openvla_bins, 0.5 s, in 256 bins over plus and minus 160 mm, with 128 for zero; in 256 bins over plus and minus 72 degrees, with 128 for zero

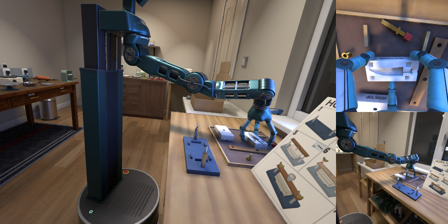R 399 117 722, 3 96 30, -46 27 -85, 90, tips 0 -53 152, 46 27 153, -46 27 152. Base. Camera 309, 9 -95 -29

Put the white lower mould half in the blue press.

128 128 128 128 128 128 109 128 138 127 116 121 127 141 121 126 128 128 128
